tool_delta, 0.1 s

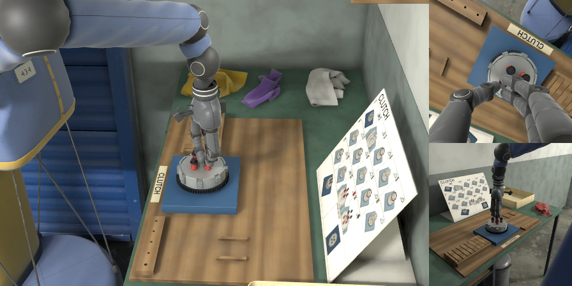R -41 878 1254, 1 100 0, -34 0 94, 0, tips 0 -11 177, 15 10 178, -15 11 178. Base. Camera 1805, -2 56 83, 100 3 0

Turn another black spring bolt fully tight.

R500499505500500501500t500509496i500495497m500495497 B500500500
